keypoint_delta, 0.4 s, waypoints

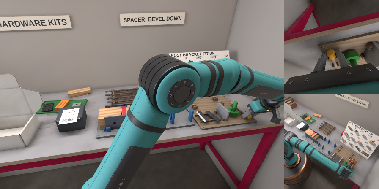R 536 490 644, -9 87 49, -99 0 -17, 35. Camera 510, -1 49 87, 100 2 0

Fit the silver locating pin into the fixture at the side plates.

R500497500467501493536502505
